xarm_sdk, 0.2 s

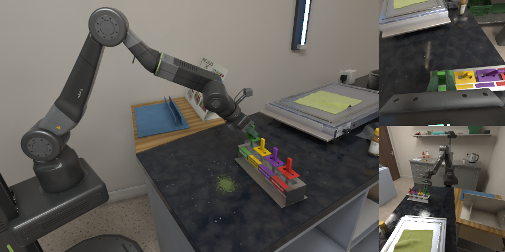R 649 -407 936, 62 -23 -75, -35 -94 -1, 15. Base. Camera 4 -862 1366, 55 70 -45, 76 -64 -8
arm.set_servo_cartesian([649.2, -406.9, 935.6, -179.3, -41.1, -21.1])
arm.set_gripper_position(117)
base.move(0.0, 0.0, 0.0)

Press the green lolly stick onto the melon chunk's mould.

arm.set_servo_cartesian([648.8, -406.7, 918.5, -179.3, -41.1, -21.1])
arm.set_gripper_position(1)
